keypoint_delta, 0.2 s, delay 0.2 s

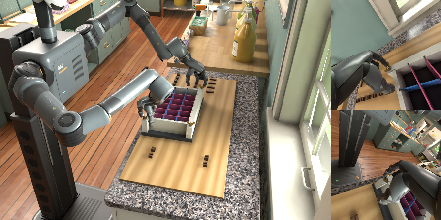R -74 762 1094, -1 100 1, -44 -1 90, 39, tips 17 8 124, 27 84 125, 6 44 75, -13 40 67. L 159 762 1401, 1 100 1, -100 1 3, 39, tips 17 -9 124, 27 -85 125, 6 -44 74, -13 -40 67. Base. Camera 874, 0 55 84, 100 0 0

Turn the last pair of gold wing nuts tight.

R499500499503500496499500504t500500500i500500500m500500500r500500499 L491500489505500500496500500t500500500i500502500m500500500r500500500
